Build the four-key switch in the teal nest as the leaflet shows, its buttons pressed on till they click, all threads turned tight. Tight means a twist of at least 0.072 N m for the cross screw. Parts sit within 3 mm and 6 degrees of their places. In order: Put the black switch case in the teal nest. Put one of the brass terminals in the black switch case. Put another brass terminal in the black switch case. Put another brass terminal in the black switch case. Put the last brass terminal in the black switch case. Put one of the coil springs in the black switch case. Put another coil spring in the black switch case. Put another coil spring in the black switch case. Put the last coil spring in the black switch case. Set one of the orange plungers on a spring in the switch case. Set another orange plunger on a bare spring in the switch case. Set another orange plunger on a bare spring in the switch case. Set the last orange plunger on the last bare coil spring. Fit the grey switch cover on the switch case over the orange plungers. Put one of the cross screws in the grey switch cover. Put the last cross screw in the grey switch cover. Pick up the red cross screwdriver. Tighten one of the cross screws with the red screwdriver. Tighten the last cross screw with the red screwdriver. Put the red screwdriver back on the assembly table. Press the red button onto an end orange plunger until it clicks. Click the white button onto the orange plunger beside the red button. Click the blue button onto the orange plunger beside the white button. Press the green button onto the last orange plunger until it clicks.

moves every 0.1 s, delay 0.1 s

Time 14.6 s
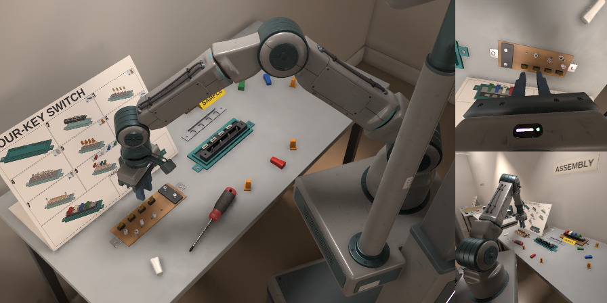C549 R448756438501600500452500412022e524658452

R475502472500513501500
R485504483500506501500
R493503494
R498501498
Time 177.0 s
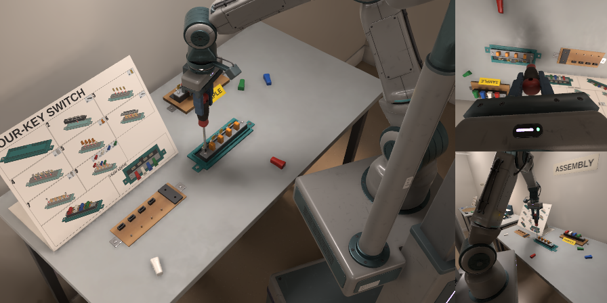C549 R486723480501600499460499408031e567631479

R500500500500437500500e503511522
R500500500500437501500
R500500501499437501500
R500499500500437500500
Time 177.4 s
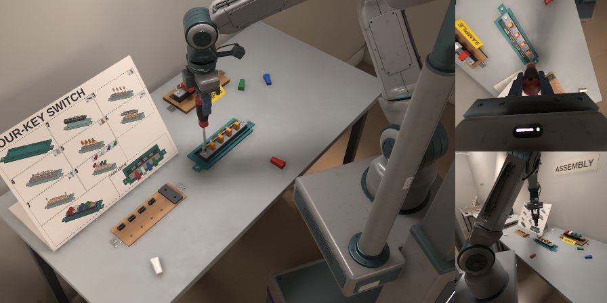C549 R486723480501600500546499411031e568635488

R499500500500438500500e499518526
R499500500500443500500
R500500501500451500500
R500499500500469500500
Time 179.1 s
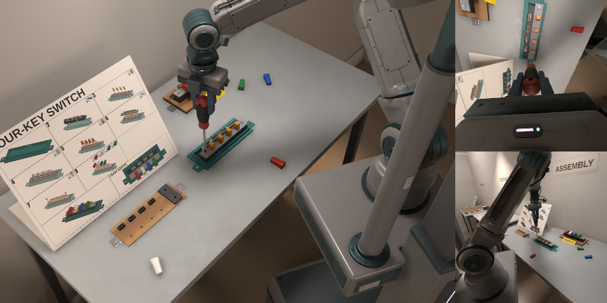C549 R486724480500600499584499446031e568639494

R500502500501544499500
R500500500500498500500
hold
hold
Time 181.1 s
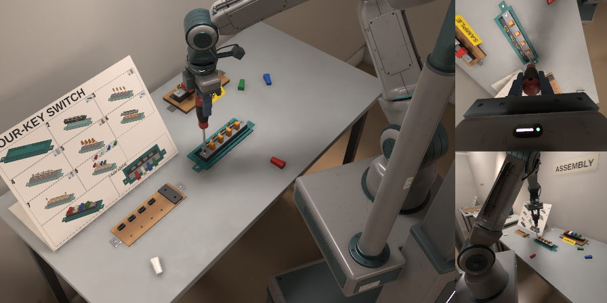C549 R486724480501600499542499409031e568635487

R501488502500494500500e505499502
R504478504501486500500e510497503
R509475509500473500500
R513479515500461500500
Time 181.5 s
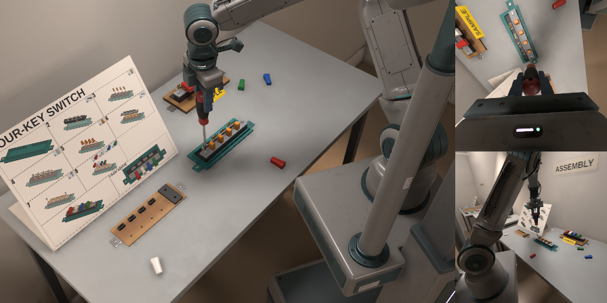C549 R487720481501600500554499416031e570634488

R515486519500455500500
R516493520500453500500e519508522
R516497519500452500500e518512525
R515499518500452500500e517513526
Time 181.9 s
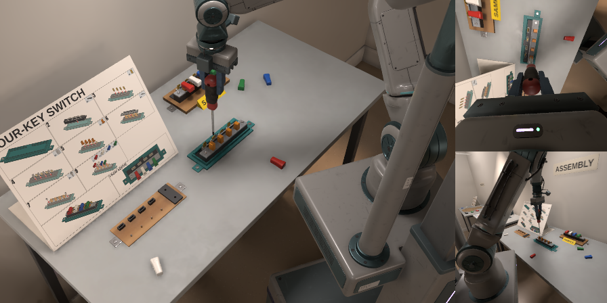C549 R493713487501600500592499461031e578635494

R515499517500452500500e516514525
R514500517500452500500e516516525
R515501518500452500500e516519525
R515502518500452500500
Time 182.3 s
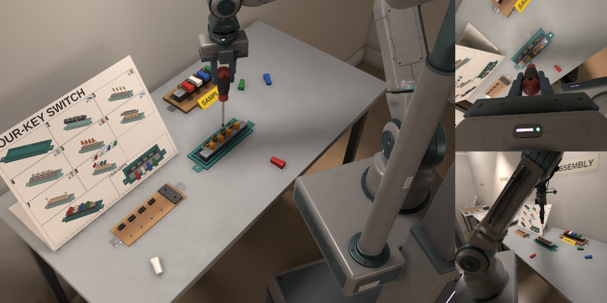C549 R499713494500600500596500527031e585641504

R515502518500452500500
R516504518500452500500
R516506519500453500500e516526524
R516510519500456500500e515527524
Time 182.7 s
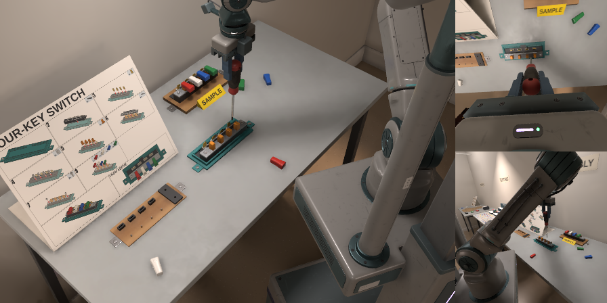C549 R505714502500600500557500582031e592650514

R514514517500462500500e513525520
R509515511500474500500e508519514
R505513505500486500500
R501507501
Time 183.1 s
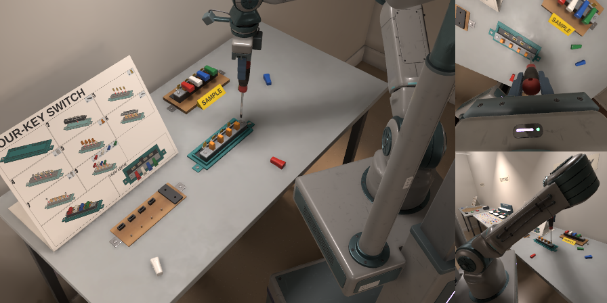C549 R511719508500600500508500600031e597660522

R501503500500498500500
hold
hold
R500500500
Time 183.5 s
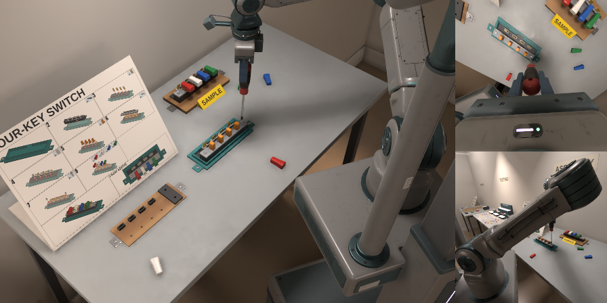C549 R511721509500600500503500600031e598661523

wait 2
R501501500
R501502499
R501503500
R500503500
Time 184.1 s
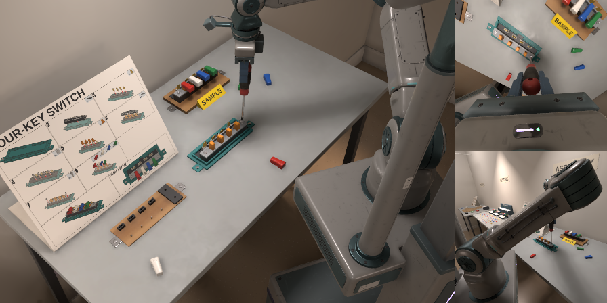C549 R511722509500600500503500600031e598661523

R500504500
R500504500
R500504500
hold
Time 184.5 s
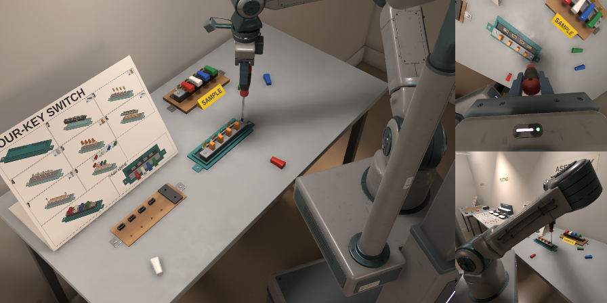C549 R511722508500600500503500600031e598662523

hold
R500504500500519499500
R499504501500540499500
R499504501500554499500
R500504501500560500500e499476482
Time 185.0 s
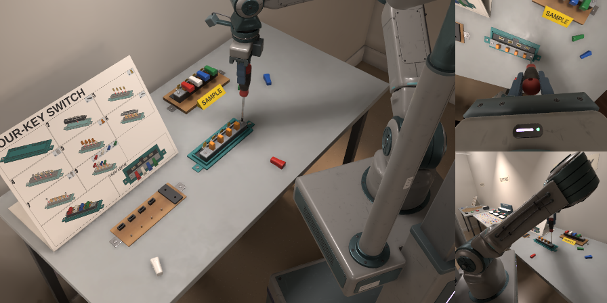C549 R511723509501600500537500593031e597658521

R501504500501563500500e499475480
R501504500501564500500e498474478
R500504500500564500500e496474475
R500504500500564500500e494475474
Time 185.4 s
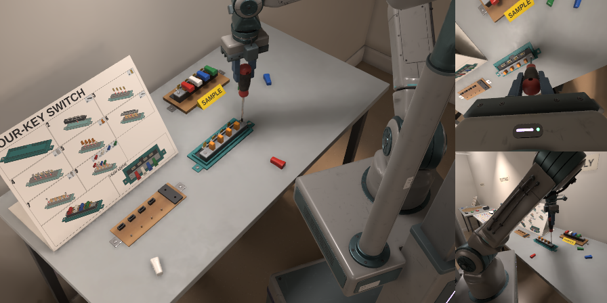C549 R511723509501600499595500531031e597648513

R500504500500564500500e492476473
R500504500500564500500e492477473
R500504500500564500500e490479472
R500504500501565500500e489481472
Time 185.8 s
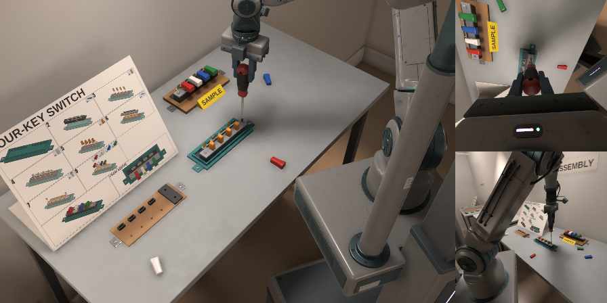C549 R512723509501600499584499445031e594638502

R500504500501565500500e489484473
R500504500501561500500e490486476
R500504500500547500500
R500504500500533500500
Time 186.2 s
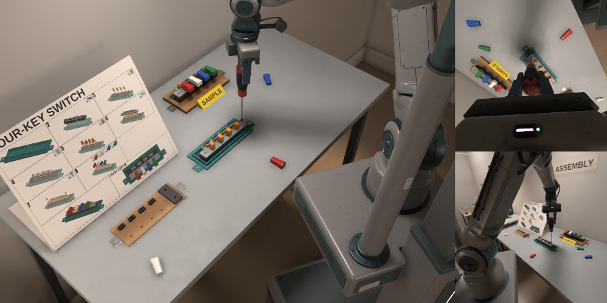C549 R512723508501600499513499401031e590631491

R500504500500524500500
R500504500500522500500
R500504500500521500500
R500504500500524500500
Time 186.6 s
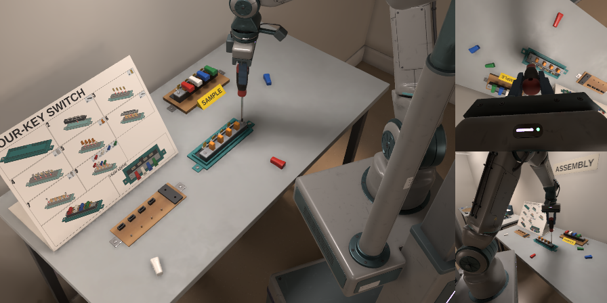C549 R512723508501600499479499402031e588629487

R500504500500538500500
R500504500500553500500
R500504500500562499500
R500504500500564499500e491496488
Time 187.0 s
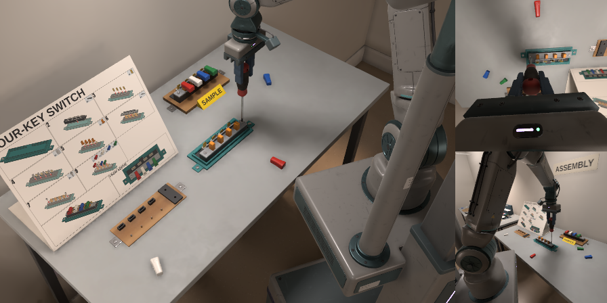C549 R512723508500600499428499430031e586627482

R500504500501564499500e492497489
R500504500501564500500e493498489
R500504500500564500500
R500504500500564500500
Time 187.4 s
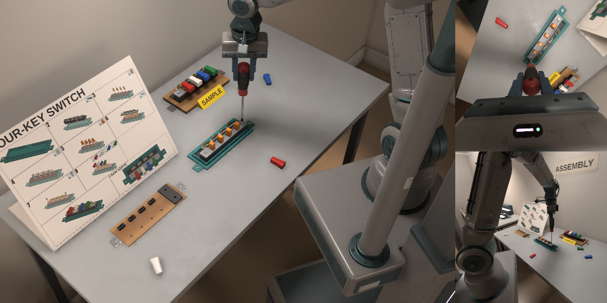C549 R511723508500600499401501512031e583625477

R500504500500565499500
R499504500500565499500
R500504501500564500500
R500504501500563500500
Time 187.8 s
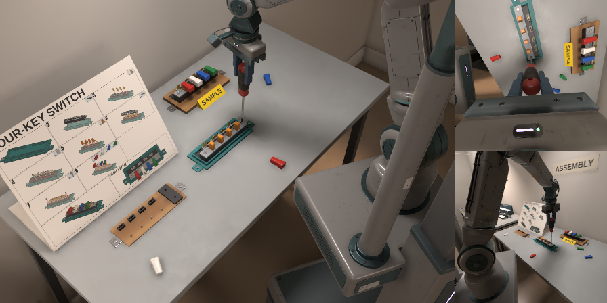C549 R511723508501600499448501585031e579624473

R500504500500559500500
R500503500500550500500
R500500500
R500497500500502500500
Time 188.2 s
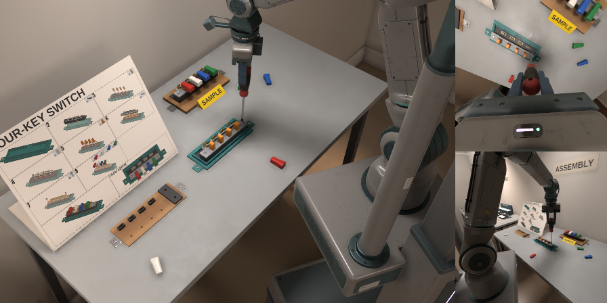C549 R511723509501600499520501598031e577624469

R500497500500478500500e504500505
R500497500500461500500
R501499500500449500500
R500500499500443500500
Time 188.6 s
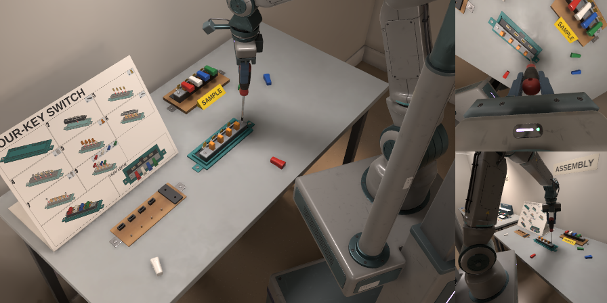C549 R511722509501600499484501599031e579624470

R501500499499440500500
R501500500499439500500
R501500500499439500500
R500500499500439500500e507502511
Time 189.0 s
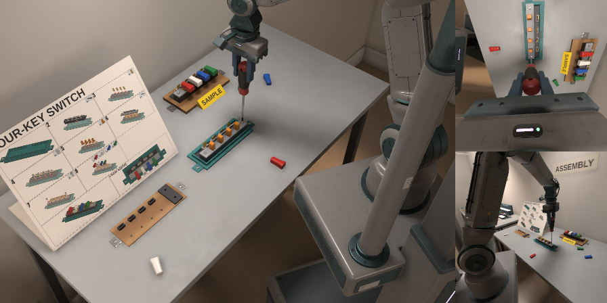C549 R511722508501600499415501553031e580624473

R501500500500439500500
R501500501500439500500
R500499500499439500500
R500499500499439500500
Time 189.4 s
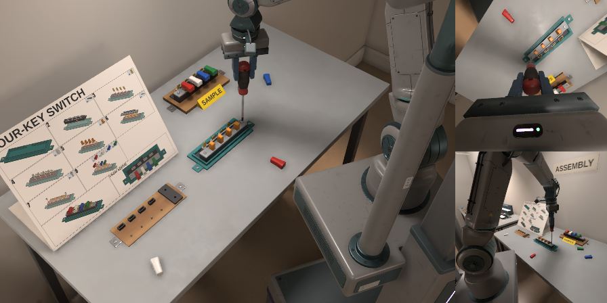C549 R512722508501600499404501470031e583625477

R501500501500440500500e509505515
R501500501500440501500
R501500500500439500500
R500500500500439500500
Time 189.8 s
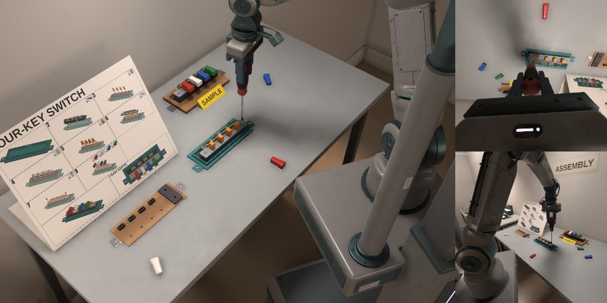C549 R512722509501600499460499409031e586627483

R500500500500439500500e510510522
R500500501499439500500
R500500502499439500500
R500500501500439500500
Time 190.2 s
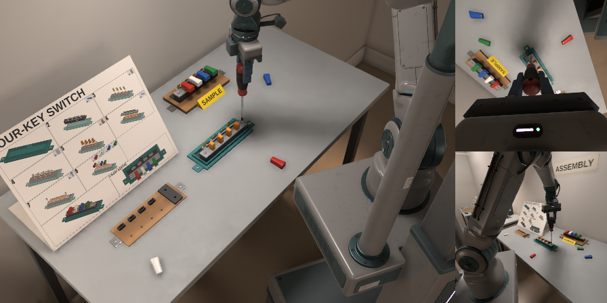C549 R512722509501600499544499410031e590631491

R500500500500439500500e510516525
R500500500500439500500
R499500500499440500500
R499500500500440501500e508523528
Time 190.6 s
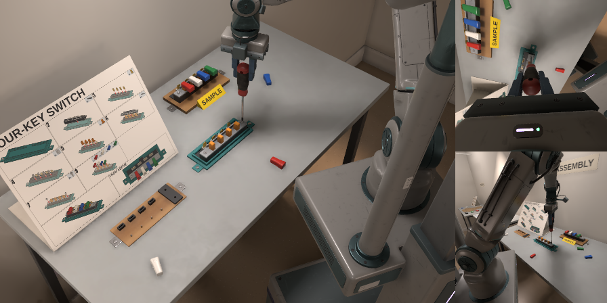C549 R512722509501600500597499475031e594637501

R500500500500439501500
R500500500500439500500
R500500499500439500500
R499500499499440500500e501528523
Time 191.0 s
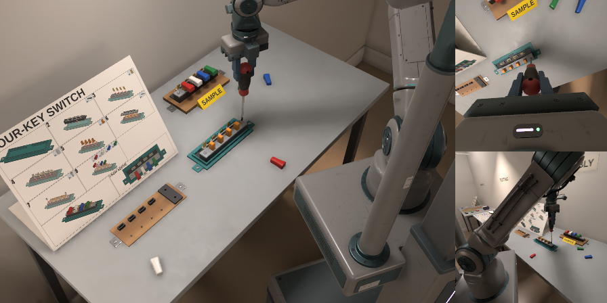C549 R511722509501600500582500557031e597647512

R500500500499445500500
R500500500500453500500
R500499499500470500500
hold
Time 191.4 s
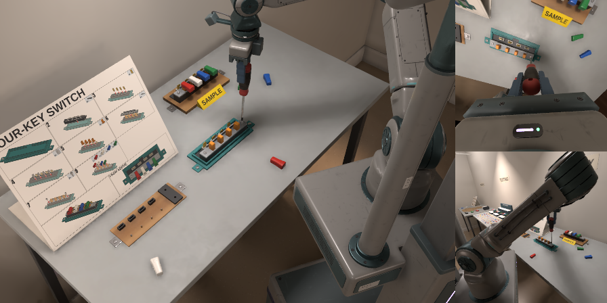C549 R511722509500600500524500597031e597656520

hold
hold
R500501500
R500502500
R500504500e499504503
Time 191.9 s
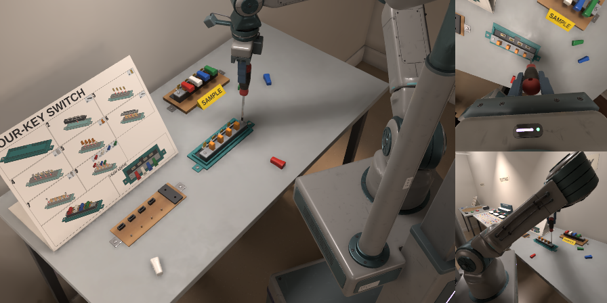C549 R511722509501600499519501598031e597658520

R500505500500503500500
R500504500500519500500
R500504500501537500500
R500504500501552500500
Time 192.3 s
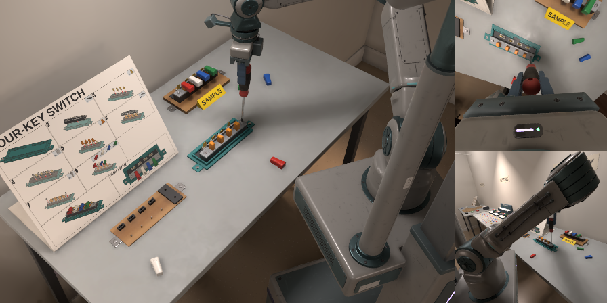C549 R511723509500600499528501596031e597657520

R500504500500559500500e499477481
R501504501500563500500e498477479
R500504501500564500500e496476477
R500504500500564500500e494475475
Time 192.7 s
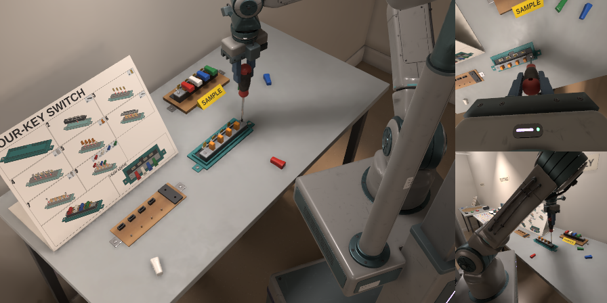C549 R511723509501600499588500548031e597648512

R500504500501563500500e493476473
R501504500501563500500
R501504500500563500500
R500504500500564500500
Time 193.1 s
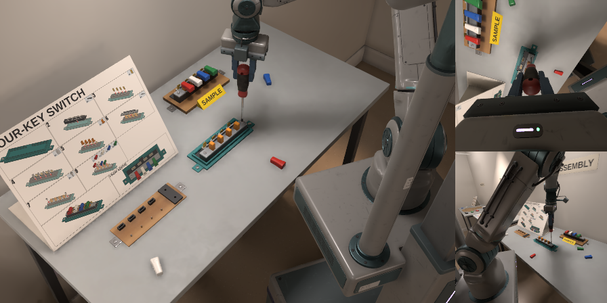C549 R512723509501600499593499463031e594638502

R500504500500564499500
R500504500500564499500e489487477
R500504500500563500500e490489479
R501504500501563500500e490490480
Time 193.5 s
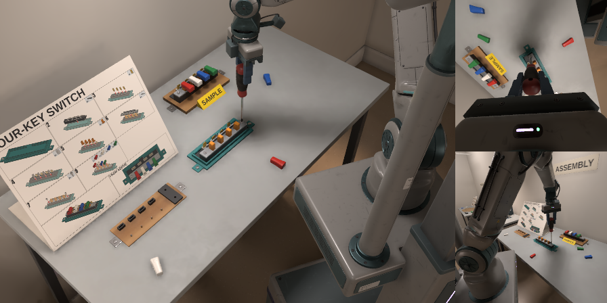C549 R512723508501600499529499404031e590631491

R500504500501564500500
R500504500500564500500
R500504500500564500500
R500504500500563499500
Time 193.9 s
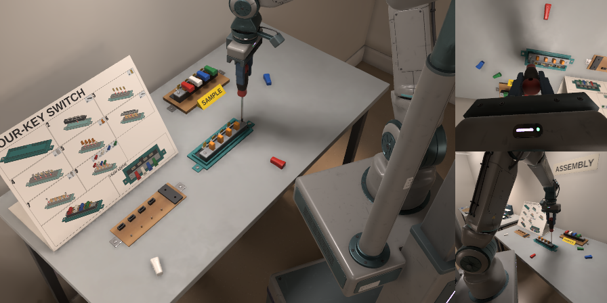C549 R512723508500600499445500417031e586627483

R500504500500563499500
R500504500500564500500
R500504500500564500500e493499492
R500504500500563499500e494499494
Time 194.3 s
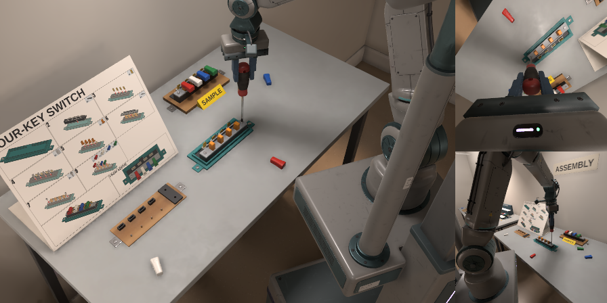C549 R511723508500600499401500490031e582625476

R500504501500563500500
R500504501500564500500
R500504501500564500500
R500504501500564500500
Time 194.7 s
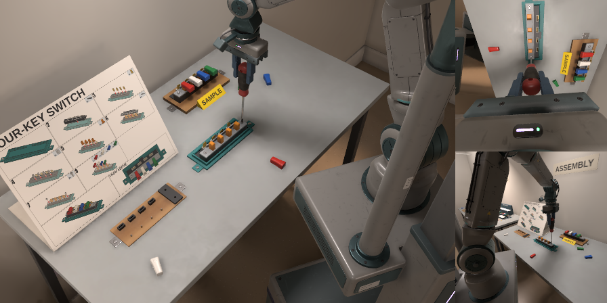C549 R511723508500600499429501570031e580624473

R500504501500562500500
R500504500500558500500
R500503501500549500500
R500500500500527500500
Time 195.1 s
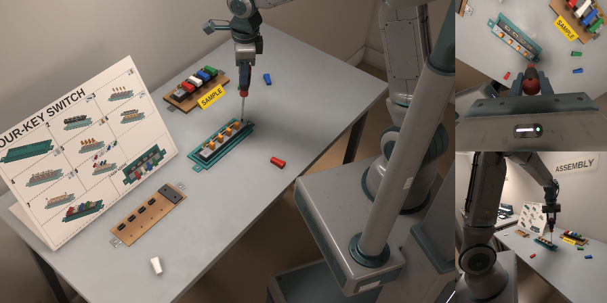C549 R511723509501600499506501600031e577624469

R500497500500502500500
R500497500500478500500
R500497500500461500500e505501507
R501499500500449500500
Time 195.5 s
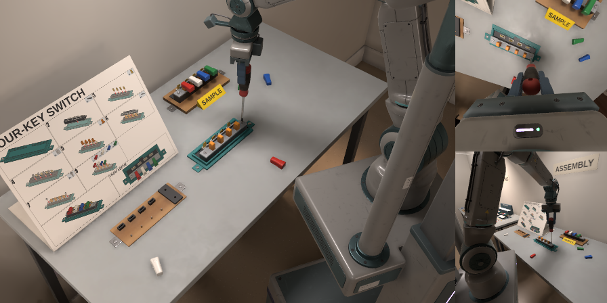C549 R511723509501600499517501599031e577623468

R501500500499443500500
R501500499499440500500
R500500500499440500500
R500500500500440500500
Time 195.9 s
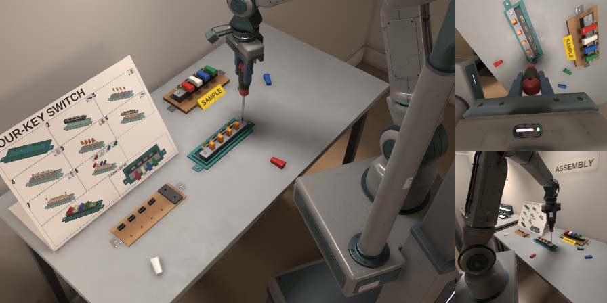C549 R511723508501600499443501582031e579624472

R501500500500439500500
R501500500500439500500e507502511
R501500500499439500500
R501500501499439500500
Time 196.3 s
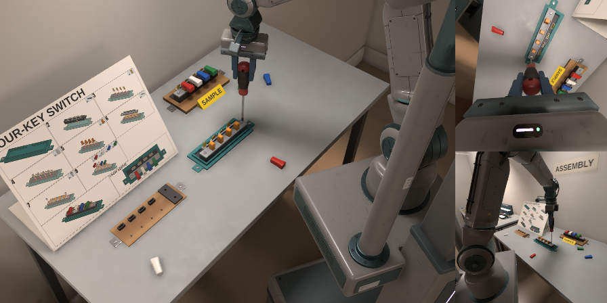C549 R511723508501600499401501511031e582625475

R500499500500439500500
R500499500500439500500
R501500500500439500500e509505516
R501500501499439500500
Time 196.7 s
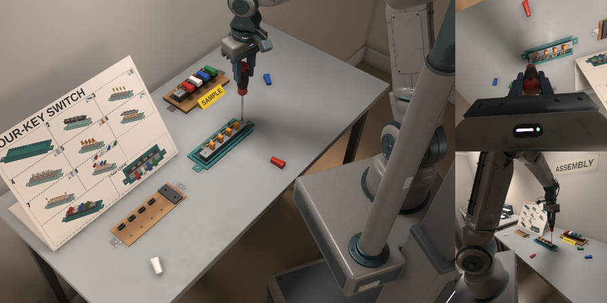C549 R512722508501600499427500432031e584626479

R501500501499439500500
R500500501500439501500
R500500500500440501500
R500500500500440500500e510512524
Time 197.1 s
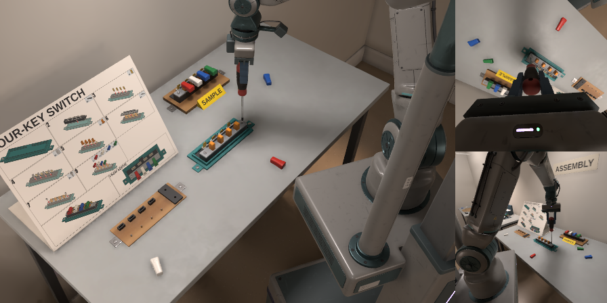C549 R512722509501600499505499400031e588628487

R499500501500439500500
R500500501500439500500
R500499500500439500500
R500500499500439500500e508520527
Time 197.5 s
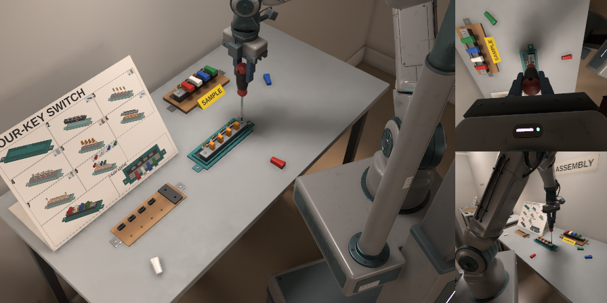C549 R512722509501600499579499438031e592634496

R499500500499439500500
R500500501499440500500
R500500500500440500500
R500500499500439500500e504526526
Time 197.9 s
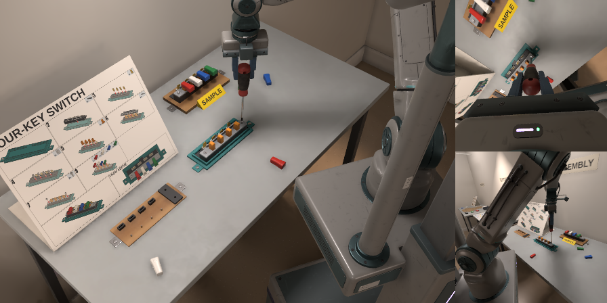C549 R511722509501600499598499519031e596642507

R500500499500440500500
R499500500499444500500
R500500499500452500500
R500500499500471500500
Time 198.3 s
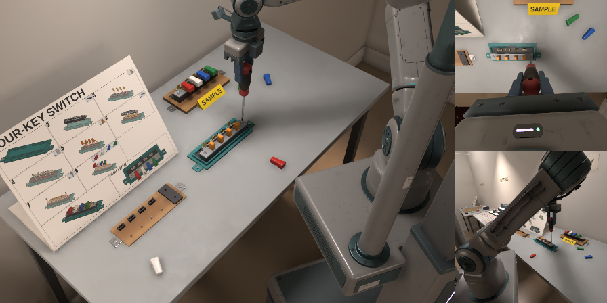C549 R511722509501600500551500586031e597652517

R500500500500489500500
hold
hold
R500500499500500500500
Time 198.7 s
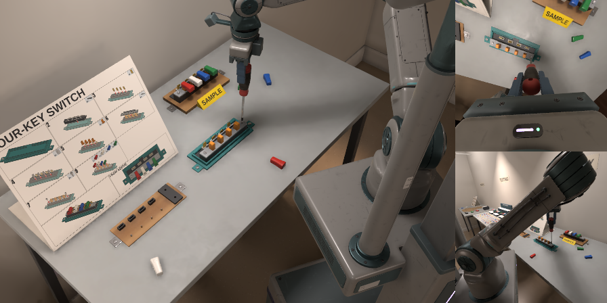C549 R511722509501600500527500596031e597655519

R500501499
R500504500
R500505500500503500500
R500504500500519500500e500496497
